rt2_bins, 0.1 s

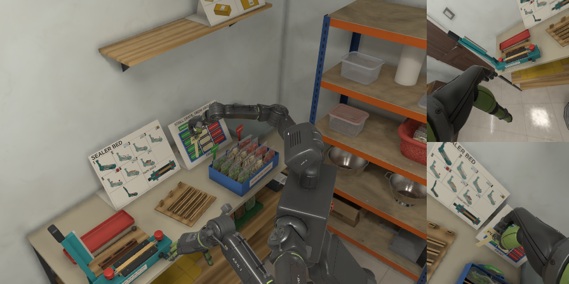R 608 -326 278, 12 -4 -99, 96 -26 12, 0, tips 15 40 123, 20 53 125, 6 51 124, -10 38 59, -21 39 55. L 308 359 344, 0 0 -100, -100 0 0, 96, tips 15 12 123, 21 -106 124, 4 -106 125, -13 -107 122, -28 -104 102. Base. Camera -59 1019 1361, 31 -74 -60, -93 -37 -4

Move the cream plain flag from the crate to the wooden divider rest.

0 136 141 116 128 128 131 255 128 128 128 128 128 128 128 128 128 128 128 128 128 128 128 128 128 128 128 128 128 0 128 128 128 128 128 128 128 128 128 128 128 128 128 128 128 128 128 128
